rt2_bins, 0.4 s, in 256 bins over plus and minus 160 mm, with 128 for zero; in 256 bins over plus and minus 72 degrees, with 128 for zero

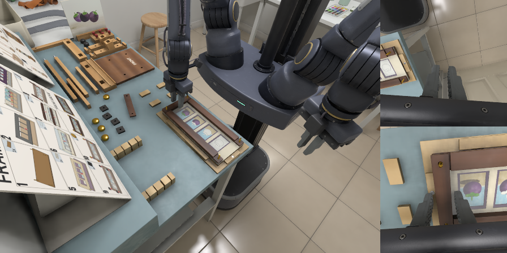R 338 -120 46, 0 0 -100, 0 100 0, 33. L 305 329 215, 1 0 -100, 35 94 0, 13. Base. Camera 742 344 634, -47 -44 -77, -74 67 7

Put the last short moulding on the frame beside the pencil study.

0 142 115 151 128 128 143 172 128 128 128 128 128 128 226 128 128 128
